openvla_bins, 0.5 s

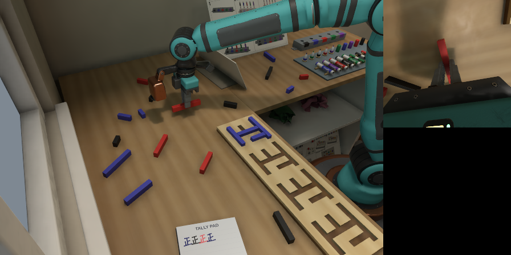R -19 -89 1011, 1 75 66, 43 59 -68, 13. Base. Camera 644, -1 -75 -66

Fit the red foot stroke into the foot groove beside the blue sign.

181 140 86 129 180 174 0 128 128 128
